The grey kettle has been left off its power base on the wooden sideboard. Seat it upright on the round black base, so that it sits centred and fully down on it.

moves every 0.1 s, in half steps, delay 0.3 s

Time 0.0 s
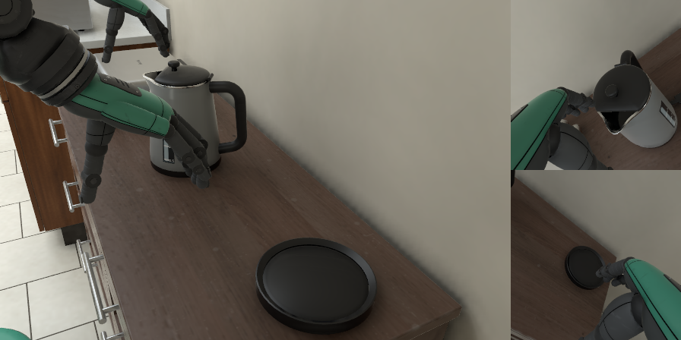C531 R471569357500600501589500545096t515488623i521606624m504606625r487607622l472604602e403568294 L442568475500600500411500455096t515512623i521394624m504394625r487393622l472396602e359553513

hold
Rt507504501i500503499m500501500
Rt537527501i501509496m500509499r500504499
Rt557557487i503525486m500522495r499513495l497504497
Rt549581466i505530479m500538483r497528485l494509493
Rt509585454i504527478m500534480r496530480l490516486
Rt484559465i503515485m501521484l491516485
Ri501505494m501508492r498509492l495507493
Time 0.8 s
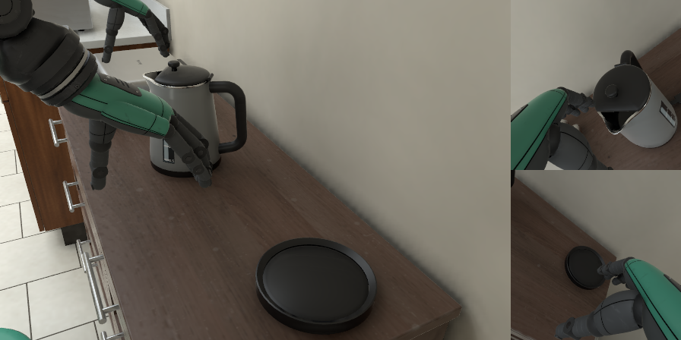C531 R471569357500600501589500545088t554514623i522616620m504617624r487612620l471605602e403568294 L442568475500600500411500455096t515512623i521394624m504394625r487393622l472396602e359553513

Rt489508496i500499500m500502498
Ri499482510m500489508r500496504l499500499
Rt502498502i498460509m500464517r502476513l501492504
Rt505495503i498451499m500445510r503453513l504473508
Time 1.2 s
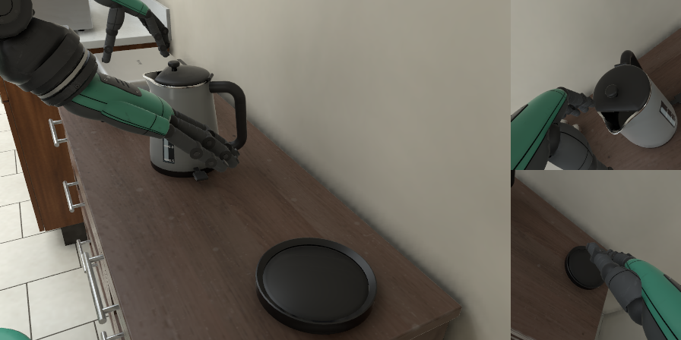C531 R471569357500600501589500545032t563599577i526639602m505652604r483642600l462620590e403568294 L442568475500600500411500455096t515512623i521394624m504394625r487393622l472396602e359553513

Rt505495503i498465491m500449498r503450502l506458502
Rt503497501r502465494l504465495
Rt501499501i500495497l502482494
Ri500498499m500497498r500493496
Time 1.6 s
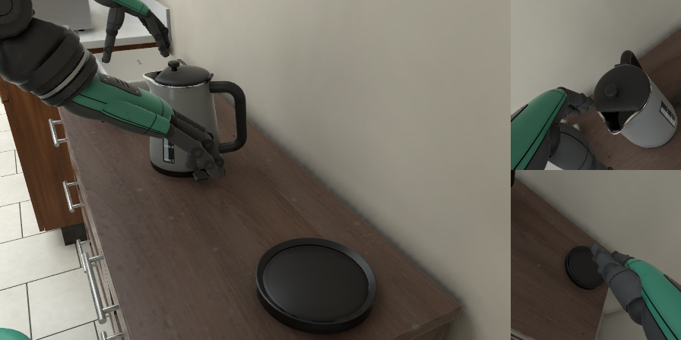C531 R471569357500600501589500545000t562599578i524597613m504614619r485615614l464605598e403568294 L442568475500600500411500455096t515512623i521394624m504394625r487393622l472396602e359553513

Rl501497497
R510506501508500502500
R527516502520500504500 L499500502
R549530504536500505500 L497500503
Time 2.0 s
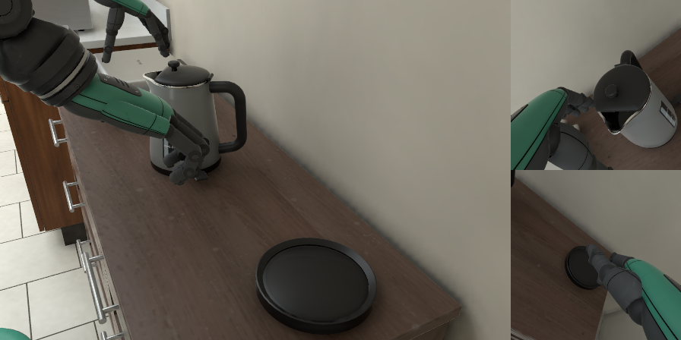C531 R471569357500600501589500545000t564596580i523581605m504585612r487580607l468571594e403568294 L442568475500600500411500455096t515512623i521394624m504394625r487393622l472396602e359553513

R570544511550498507500 L496498505
R582550525562494508500 L496498507
R585548538566492510500 L495500509
R584544553568490510500e535544538 L495500511
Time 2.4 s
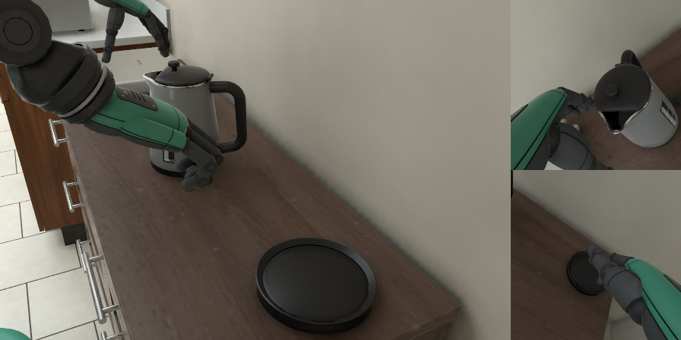C531 R476572358497599514589496545000t564596580i523580605m504585611r487579606l468568591e403572294 L442568476500600500411500455096t515512623i521394624m504394625r487393622l472396602e358553513

R582540569567490512500e554568569 L494500513
R577536592565488513500 L493500515
R567530610560486516500 L493500515
R552524625555486519500 L491500516
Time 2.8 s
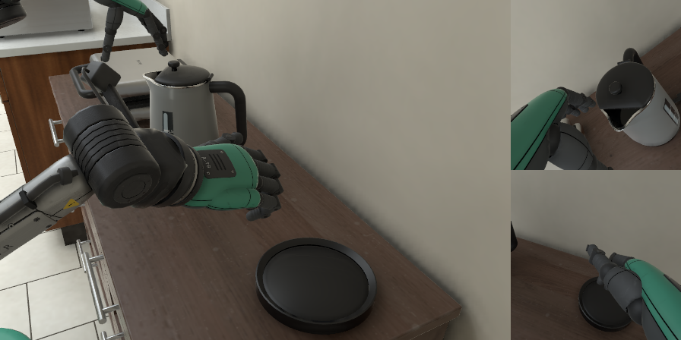C531 R492581367488583555587483545000t564596580i523580605m504585611r487578606l468568591e407580299 L441568477500600500411500455096t515512623i521394624m504394625r487393622l472396602e357553514

R540516631550486521500 L491498516
R526510635545488524500 L491498516
R517506637541490525500 L491500516
R507504636534490525500 L491500516
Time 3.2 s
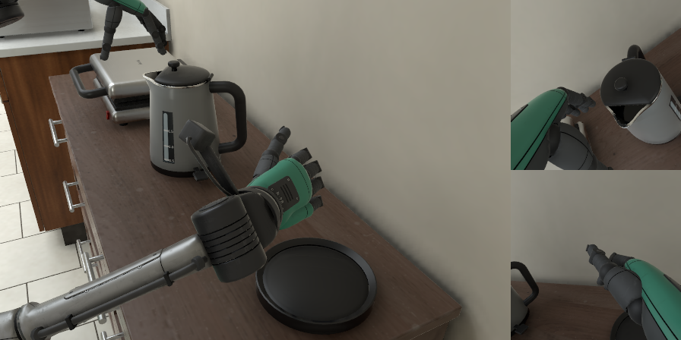C531 R506586389473551582586474545000t564596580i523580605m504585611r487578606l468568591e420594321 L440568480500600500411500455096t515512623i521394624m504394625r487393622l472396602e355553516

R499502635530490526500 L491498516
R490502637526492525500 L492498514
R483502637522494523500 L492498512
R476500633518494522500 L492500512
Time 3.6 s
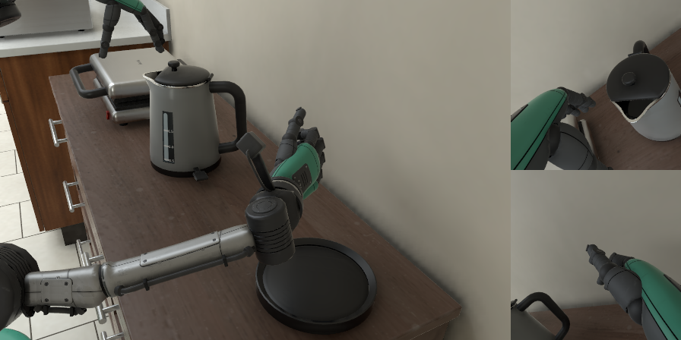C531 R509587417459519589586477545000t564596580i523580605m504585611r487578606l468568591e428597345 L438568484500600500411500455096t515512623i521394624m504394625r487393622l472396602e352554518

R471498631516492522500e498490577 L494500513
R466500626514494521500e494488574 L495500511
R467502615511496518500e491484570 L495498509
R470500593509496513500e490482560
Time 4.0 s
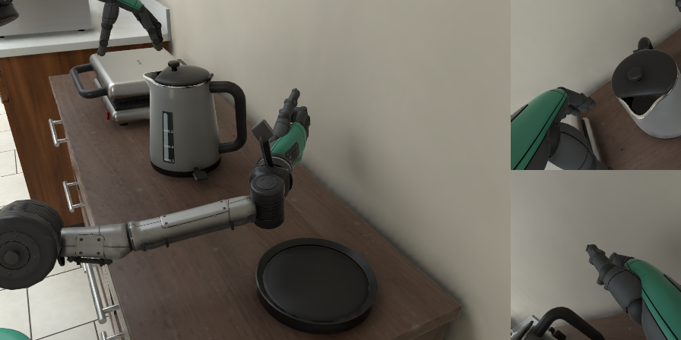C531 R506587445452497588587484547000t564596580i523580605m504585611r487578606l468568591e428596364 L437568487500600500411500455096t515512623i521394624m504394625r487393622l472396602e350555519

R476500566505498510500 L497500503
R486502538
R495500515
R499498502500500500500
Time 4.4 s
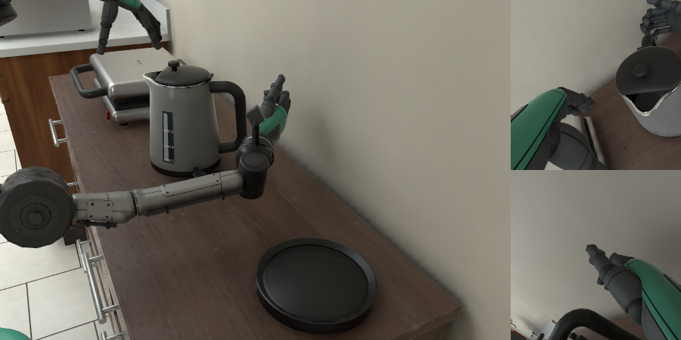C531 R498586468449483584586491550000t564596580i523580605m504585611r487578606l468568591e427592379 L436568488500600500411500455096t515512623i521394624m504394625r487393622l472396602e349555520

hold
hold
R491500503
R474502511
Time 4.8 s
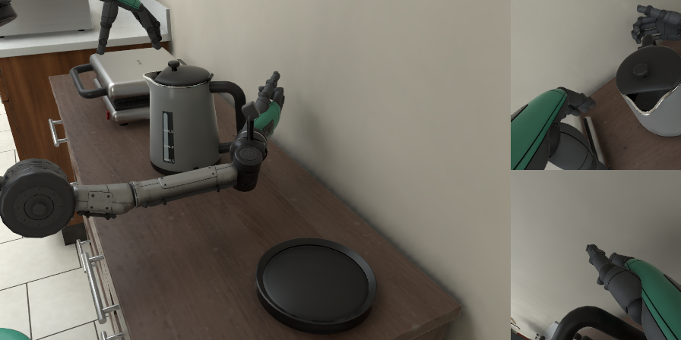C531 R497586473450481584586493550000t564596580i523580605m504585611r487578606l468568591e426592382 L436568489500600500411500455096t515512623i521394624m504394625r487393622l472396602e349555520

R459502517
R456500520
R463500518
R473500515
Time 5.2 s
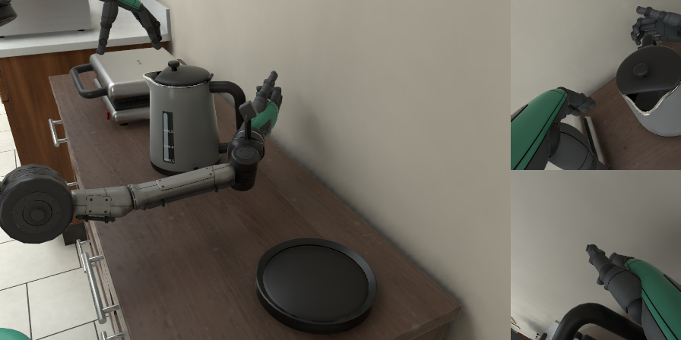C531 R494586474449481584586493550000t564596580i523580605m504585611r487578606l468568591e425595380 L436568489500600500411500455096t515512623i521394624m504394625r487393622l472396602e349555520

R484500510
hold
hold
Ri500498501m500498501r500498501l500499501
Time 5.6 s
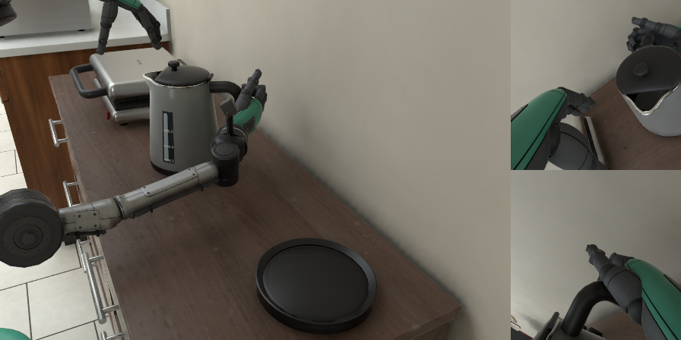C531 R487586478450481584586493550000t564596580i523580605m504585611r487578606l468568591e420603379 L436568489500600500411500455096t515512623i521394624m504394625r487393622l472396602e349555520

Ri500493504m499492504r499493504l498494503
Ri501493504r499493504l499489496
Ri501487495m500486495r500487495l500489495
Ri500487495m501486494r501487494l502490494
Ri499488494m501487493r502487493l503492494
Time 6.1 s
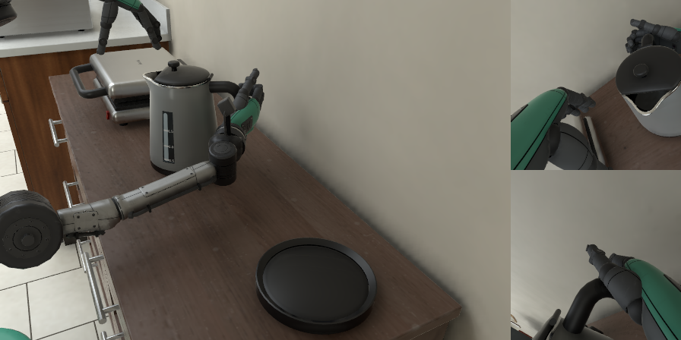C531 R486586478449481584586493550000t564596580i523578607m504582613r486576608l468567592e420604379 L436568489500600500411500455096t515512623i521394624m504394625r487393622l472396602e349555520

Ri499489493m501488492r502489492l503493493
Ri499490492m500489492r501489492l503493493
Ri498491492m500490491r501490491l502494493
Ri498492491m500491490r501492491l502495492
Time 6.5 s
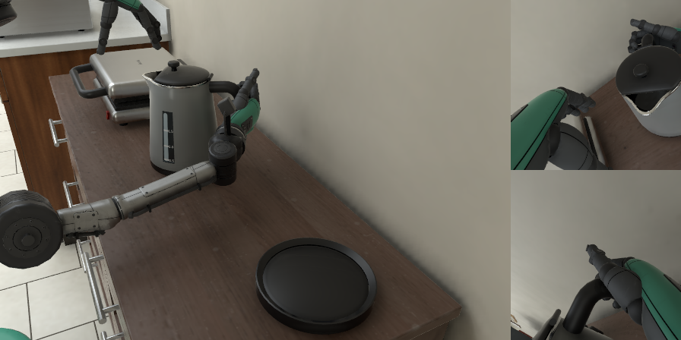C531 R486586478449481584586493550000t564596580i523562603m505565608r487560603l469552585e420604379 L436568489500600500411500455096t515512623i521394624m504394625r487393622l472396602e349555520

R498498499i498493491m501492490r501492490l502496492
Ri497494490m500493490r501494490l503497492
Ri500494490m500494489r501495490l503498492
Ri501495490m500495489r501496489l503498492
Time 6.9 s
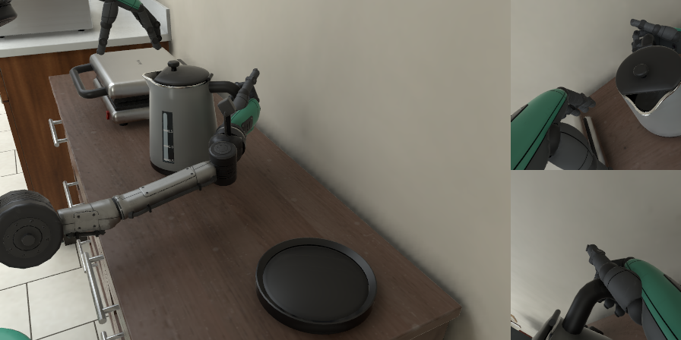C531 R486586478449481584586493550000t564596580i521550592m505551596r489547591l472545575e420603379 L436568489500600500411500455096t515512623i521394624m504394625r487393622l472396602e349555520

Ri501496490m500496489r500497490l501498492
Ri503497490m500497489r500498490l499498492
Ri502497490m500498490r500498490l499498492
R501494496i502498490m500499490r500499490l498499492
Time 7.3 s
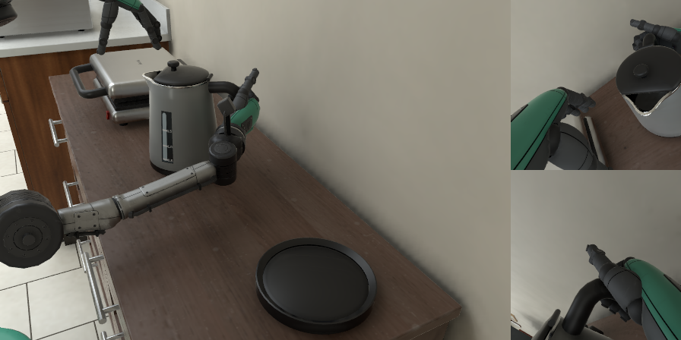C531 R486587479449481584586493550000t564596580i520542580m505542582r490539578l476541567e420604379 L436568489500600500411500455096t515512623i521394624m504394625r487393622l472396602e349555520

R502484499499500504500i500499491m500499490r500500490l498499492
R506468502496500505500
R510442501491504508500m500502494r500502494
R517422493489508509500m501502494r501503494
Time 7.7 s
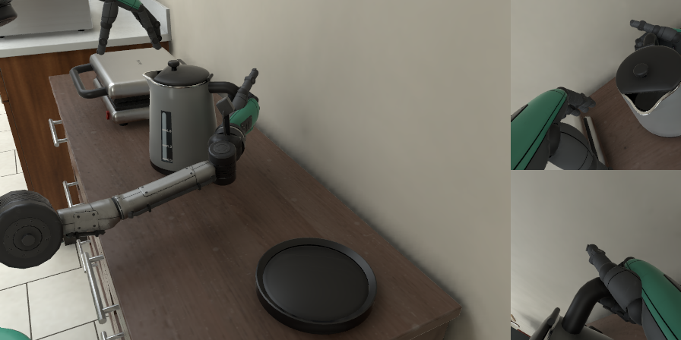C531 R486587479449482584586492550000t564596580i522537573m505539571r490536565l475537562e420604379 L436568489500600500411500455096t515512623i521394624m504394625r487393622l472396602e349555520

R528420464489514509500t498501500i501503497
R541442433491520510500m502503495r501504496
R553466409493524510500r501504497e516502421
R556484400495524509500r500504498e509504421
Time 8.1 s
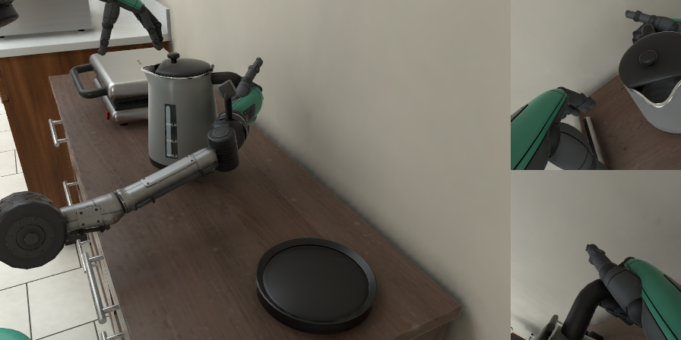C531 R488579479452485587588495548000t565596580i521534569m505536567r490534560l473535558e422602376 L436568489500600500411500455096t515512623i521394624m504394625r487393622l472396602e349555520

R552490397498522508500e503504428
R550492398498522506500e499502433
R550492398498522506500e499500435
R550492398498522508500e498496437
